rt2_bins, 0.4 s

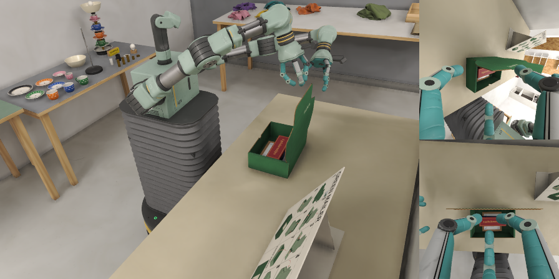R 630 19 356, 37 0 -93, -47 -86 -19, 31, tips 0 -23 146, 20 12 146, -20 12 146. L 652 242 250, 10 -76 -64, 58 -48 66, 102, tips 0 59 147, 51 -30 146, -51 -29 146. Base. Camera 900 -1060 878, -44 69 -58, 87 49 -8

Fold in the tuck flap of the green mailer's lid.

0 151 128 109 128 128 128 196 128 128 128 128 128 128 128 128 128 128 128 128 128 128 128 71 128 128 128 128 128 128 128 128 128 128 128 128
